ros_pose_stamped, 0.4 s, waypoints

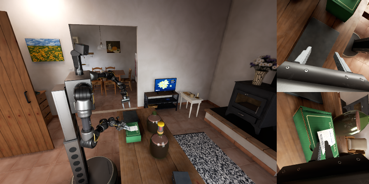R 427 -99 98, 78 4 -62, 62 -14 77, 13. L 525 248 152, 4 -40 -92, -100 -10 -1, 75. Base. Camera 139 -1095 930, 35 86 -37, 92 -38 0
right_pose: {position: {x: 0.4275, y: -0.0987, z: 0.0981}, orientation: {x: 0.676, y: 0.596, z: 0.339, w: 0.269}}
right_gripper: {position: 0.0132}
left_pose: {position: {x: 0.5251, y: 0.2479, z: 0.1516}, orientation: {x: 0.725, y: -0.657, z: 0.154, w: 0.136}}
left_gripper: {position: 0.0752}
base: {forward: 0.0000, left: 0.0000, turn_left: 0.000}

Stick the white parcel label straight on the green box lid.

right_pose: {position: {x: 0.4108, y: -0.0995, z: 0.0993}, orientation: {x: 0.676, y: 0.597, z: 0.339, w: 0.268}}
base: {forward: 0.0001, left: 0.0000, turn_left: 0.000}
